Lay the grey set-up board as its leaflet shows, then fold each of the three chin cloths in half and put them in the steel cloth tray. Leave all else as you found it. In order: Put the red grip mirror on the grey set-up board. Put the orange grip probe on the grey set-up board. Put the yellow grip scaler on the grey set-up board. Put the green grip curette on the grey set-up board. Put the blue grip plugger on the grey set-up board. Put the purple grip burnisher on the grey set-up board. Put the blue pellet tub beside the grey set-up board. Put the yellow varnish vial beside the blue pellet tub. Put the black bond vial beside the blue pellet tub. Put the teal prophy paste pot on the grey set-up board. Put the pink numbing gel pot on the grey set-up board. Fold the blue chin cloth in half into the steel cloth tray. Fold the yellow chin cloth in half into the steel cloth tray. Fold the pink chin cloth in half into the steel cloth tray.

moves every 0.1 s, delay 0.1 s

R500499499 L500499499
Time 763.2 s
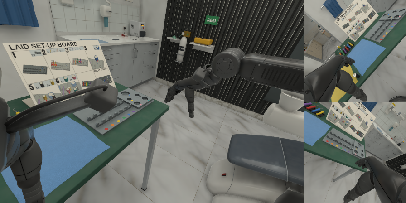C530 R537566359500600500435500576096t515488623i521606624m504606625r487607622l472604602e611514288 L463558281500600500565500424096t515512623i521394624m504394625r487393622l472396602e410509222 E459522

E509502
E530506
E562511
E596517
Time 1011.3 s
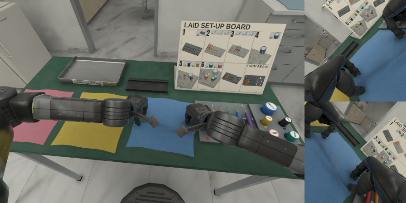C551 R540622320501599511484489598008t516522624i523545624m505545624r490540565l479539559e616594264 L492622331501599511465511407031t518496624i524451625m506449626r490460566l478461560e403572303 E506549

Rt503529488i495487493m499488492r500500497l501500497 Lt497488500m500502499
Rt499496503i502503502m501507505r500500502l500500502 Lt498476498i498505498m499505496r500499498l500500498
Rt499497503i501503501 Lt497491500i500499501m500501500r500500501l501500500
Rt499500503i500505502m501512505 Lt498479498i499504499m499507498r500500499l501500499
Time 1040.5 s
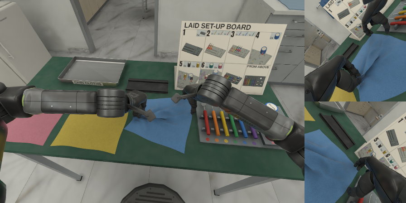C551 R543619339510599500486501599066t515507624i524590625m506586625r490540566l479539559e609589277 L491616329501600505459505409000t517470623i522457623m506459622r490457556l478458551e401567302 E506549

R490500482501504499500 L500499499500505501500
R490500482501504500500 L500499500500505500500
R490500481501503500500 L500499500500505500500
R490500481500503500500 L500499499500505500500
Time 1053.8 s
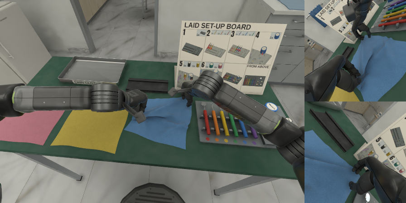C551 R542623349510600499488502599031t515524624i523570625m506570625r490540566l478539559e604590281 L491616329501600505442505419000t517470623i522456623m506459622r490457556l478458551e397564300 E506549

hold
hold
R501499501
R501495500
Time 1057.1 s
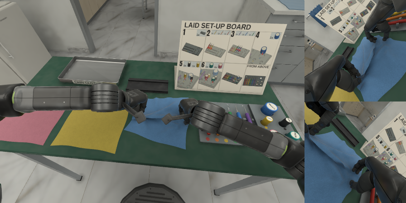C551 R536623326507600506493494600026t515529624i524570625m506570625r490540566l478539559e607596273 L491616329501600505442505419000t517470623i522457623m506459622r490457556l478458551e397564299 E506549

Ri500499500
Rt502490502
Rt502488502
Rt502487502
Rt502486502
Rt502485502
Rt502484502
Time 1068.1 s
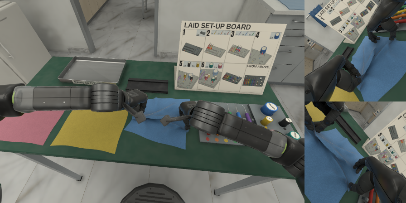C551 R536623321510600500494501600043t515521625i524584626m506572625r490540566l479539560e606595274 L491616329501600505442504419000t517470623i522457623m506459622r490457556l478458551e397564299 E506549

R498510492i501481498
Ri501479498
Ri500477497
Ri500476497
R498510492i499475496
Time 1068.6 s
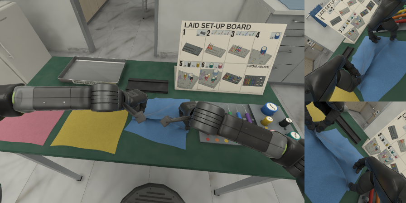C551 R536623321509600500494501600041t515521625i525581626m506572625r490540566l479539560e606595274 L491616329501600505442504419000t517470623i522457623m506459622r490457556l478458551e397564299 E506549

Ri498476495
Ri498477495
hold
Ri499492498
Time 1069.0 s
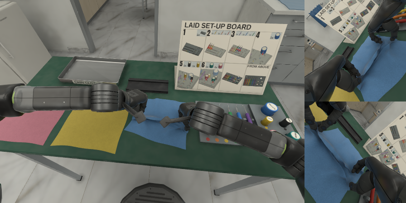C551 R536623320510600498493503600028t514524624i524560622m506573625r490540566l479539560e606596274 L491616329501600505442505419000t517470623i522457623m506459622r490457556l478458551e397564299 E506549

Rt502496501i499502501
Rt502495501i500512504
Rt502494501i501515504m500498501
Ri501513502
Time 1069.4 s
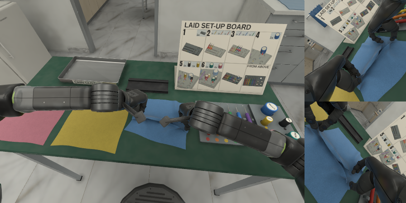C551 R536623320510599497492504600028t514524624i523561623m506574625r490540566l479539560e606595274 L491616329501600505442505419000t517470623i522457623m506459622r490457556l478458551e397564299 E506549

Rt502493500i501515502
Rt502493500i501515502m500497501
Rt502494501i501515502m500496501
Ri501515503
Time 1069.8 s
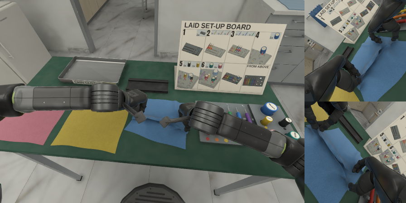C551 R536623320510599498492503600037t516519624i523567624m506575625r490540566l479539560e606596275 L491616329501600505442505419000t517470623i522457623m506459622r490457556l478458551e397564300 E506549

Ri501515503m500495501
Ri501515502
Rt500499500m501495500
Rt500501500i502516501m501494499
hold
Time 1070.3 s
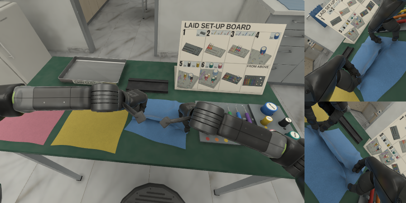C551 R536623320510599498492503600040t516518625i523570625m506575626r490540566l479539560e606596275 L491616329501600505442505419000t517470623i522457623m506459622r490457556l478458551e397564300 E506549

R501509500t499501500i502516502
R501509502t499501500i502516502
R501510505497500499500t499501500i502516502m500502500
R501510507t499502500i503517502m499503500
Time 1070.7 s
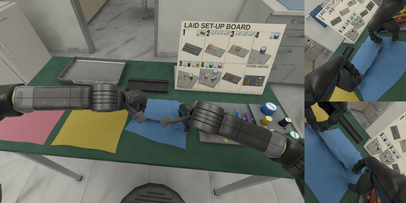C551 R536623320510599497492503600036t516519625i523570624m507569625r490540566l479539560e606596275 L491616329501600505442505419000t517470623i522457623m506459622r490457556l478458551e397564300 E506549

R501510509497500499500t499502499i503519502m499503500
R502511510497500499500t500502499i503522502m500503500
R502511511t500502499i503525502
R502510512t500501500i503529503m500505501
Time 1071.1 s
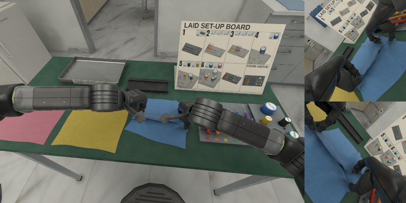C551 R536624323510599496491505599030t515521624i523563623m506569624r490540566l479539560e606595276 L491616330501600505442505419000t517470623i522457623m506459622r490457556l478458551e397564301 E506549

R502510513498500499500i504532504
R502511513497500499500i504534503m500507502
R503511512i504536502
R503511511t500499500i504539502m500508502
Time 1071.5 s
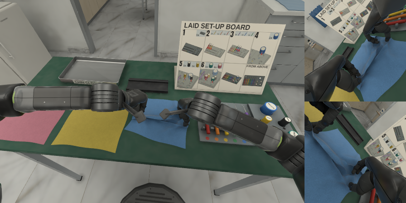C551 R535624326510599495490506599029t515521624i523561623m506569624r490540566l479539560e605595278 L491616330501600505442505419000t517470623i522457623m506459622r490457556l478458551e397564301 E506549

R503512509i504541502m501508503
R503512507i504541501m501509503
Ri504543500
Ri504543500m500510503
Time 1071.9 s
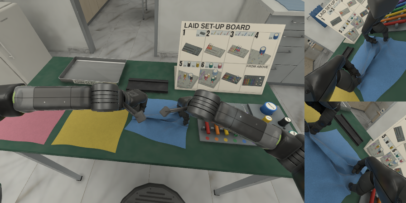C551 R536623328510599495490506599032t515520624i523563623m506570624r490540566l479539560e605594278 L491616330501600505442505419000t517470623i522457623m506459622r490457556l478458551e397564301 E506549

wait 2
Rm500510503
R503512505
R503511504
R503509504m500510503
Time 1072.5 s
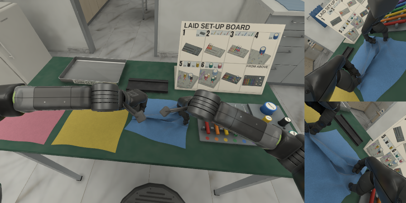C551 R536623328510599495490506599035t515520624i523568624m506572625r490540566l479539560e605594279 L491616330501600505442505419000t517470623i522457623m506459622r490457556l478458551e397564301 E506549

R502506504498501499500
R502504504499501500500
R502501503500500500500i503526497
R502498501500500501500i502516498m500501500
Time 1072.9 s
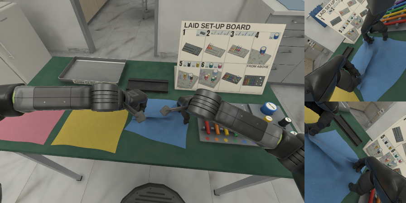C551 R536622328509599496491505599048t515520624i524587626m506579627r490540566l479539560e605594278 L491616330501600505442505419000t517470623i522457623m506459622r490457556l478458551e397564300 E506549

R501494501501500501500i502505499m500499499
R500492500501500501500i500494501m500494498
R500492499501500501500i498478502m500493498
R500494499501500501500i497476501
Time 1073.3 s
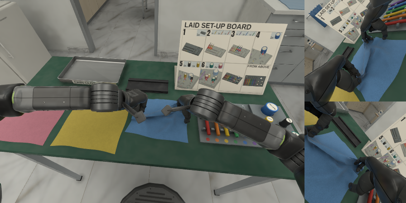C551 R536621328508600497490504599053t515520624i527598624m507578626r490540566l479539560e605593276 L491616329501600505442504419000t517470623i522457623m506459622r490457556l478458551e397564299 E506549

R501496499501500501500i498482500
R501497499m500499500
R500499499
Ri500499500
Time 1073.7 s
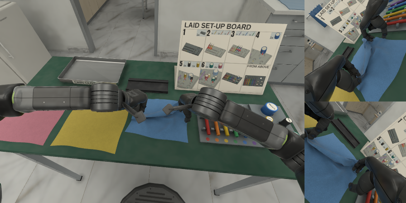C551 R536619328507600498490502599039t515520624i524574625m506573625r490540566l479539560e606593276 L491616329501600505442505419000t517470623i522457623m506459622r490457556l478458551e397564299 E506549

hold
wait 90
R500499500501500500500t500501500i500498500m500498500
R501498501i500499500m500499500
R501498503501501501500t501509499i499495499m500495499r500500499l500500499e502497501
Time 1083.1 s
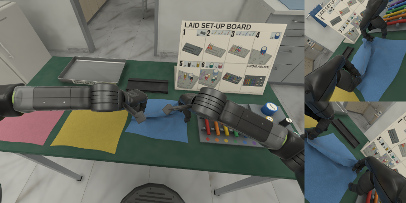C551 R536619328507600499490502599037t515520624i524573625m506573625r490540566l479539560e606593276 L491616329501600505442504419000t518470623i522457623m505459622r490457556l478458551e397564299 E506549

R501498505502502501500t500501500i500498500m500498500r500500501l500499500e501497501
R501499506502503501500t500504500i500497500m500497500r499500500
R501499506502503500500t501514497i499492499m500493498r500501498l501500498
R501499505502503500500t500502500i500499500m500499500r500501500l501500500
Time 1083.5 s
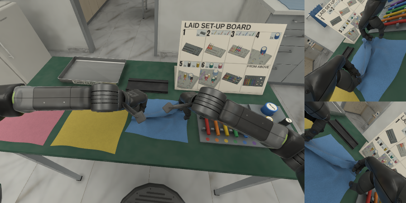C551 R536619330506600501493500600030t515525624i524569625m506569625r490540566l478539560e606593277 L491616329501600505442505419000t518470623i522457623m505459622r490457556l478458551e397564299 E506549

R500500504503502501500t500495501i500503501m500502501r500500501
R500502503i501505501m500504501l500500501
R501504501
R501506500
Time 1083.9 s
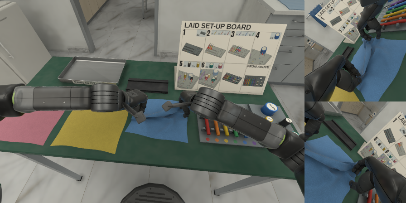C551 R536620333505600503496497600028t515526624i523569626m506568625r490540566l479539560e606593276 L491617329501600505442504419000t518470623i522457623m505459622r490457556l478458551e397564299 E506549

R500507499
R500506499
R500504499
R500503500
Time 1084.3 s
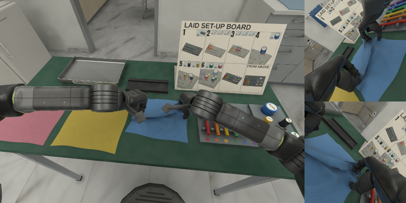C551 R536622333505600503495497600030t515524624i524570626m506569625r490540566l479539560e606594275 L491616329501600505442504419000t518470623i522457623m505459622r490457556l478458551e397564299 E506549

hold
R500501499
Rt500501500
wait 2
Rt500505500i500494500m500496500
hold
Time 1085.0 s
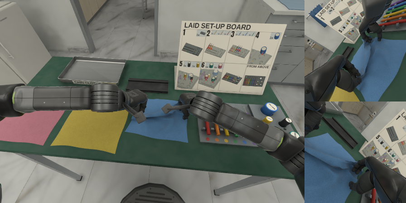C551 R536623333505600503495497600030t515524624i524569626m506569625r490540566l479539560e606595275 L491616329501600505442505419000t518470623i522457623m505459622r490457556l478458551e397564299 E506549

Rt500505500i500493499m500496500
R501501500t500506500i500493500m500496501
Rt500507500m500496501
Rt500502499i500495500m500495500
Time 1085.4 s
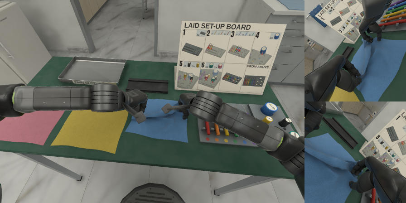C551 R536623333505600503495497600021t515526625i524560626m506563626r490540566l479539560e606595276 L491616329501600505442505419000t518470623i522457623m505459622r490457556l478458551e397564300 E506549

Ri500493499m500494499
Ri500494500m500494500
Ri500495500m500495500
Ri499494500m500495500
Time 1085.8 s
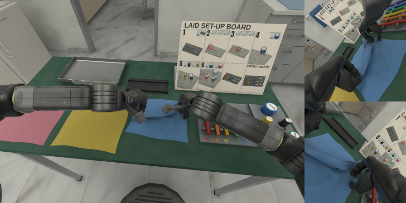C551 R536623333505600503495497600014t515526624i524553626m506556626r490540566l479539560e606595275 L491616329501600505442505419000t518470623i522457623m505459622r490457556l478458551e397564299 E506549

Ri500494499m500494500
Rm500495500
Rm500494499
Rt501515497i498495498m499494496r500500499l500500499
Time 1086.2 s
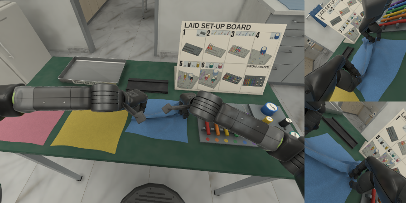C551 R536623333505600504495497600007t515527624i524547625m506550626r490540566l479539560e606595275 L491616329501600505442505419000t518470623i522457623m505459622r490457556l478458551e397564299 E506549

Rt503528491i496489495m498489493r500500497l500500497
Rt505536485i494486493m498487491l501500497
Rr500500497
Rt504534485m496485492r500500497l501501497
